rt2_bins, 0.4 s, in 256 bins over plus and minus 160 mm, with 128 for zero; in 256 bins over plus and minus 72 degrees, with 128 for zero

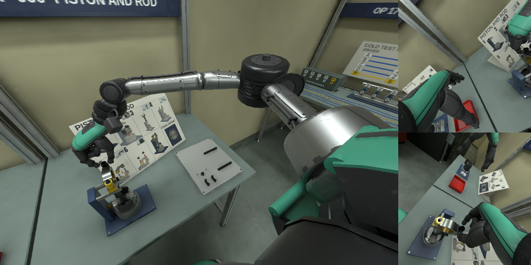R 462 37 236, 0 -2 -100, 15 99 -2, 10, tips 15 29 125, 16 64 125, 6 44 73, -10 40 65, -21 40 58. L 401 270 312, 0 0 -100, -100 0 0, 96, tips 15 12 123, 21 -106 124, 4 -106 125, -13 -107 122, -28 -104 102. Base. Camera 88 -47 582, 63 -42 -65, -54 -84 2

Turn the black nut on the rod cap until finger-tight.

0 127 128 128 128 129 202 230 128 128 128 128 128 128 128 128 129 128 128 128 128 128 128 128 128 128 128 128 128 0 128 128 128 128 128 128 128 128 128 128 128 128 128 128 128 128 128 128
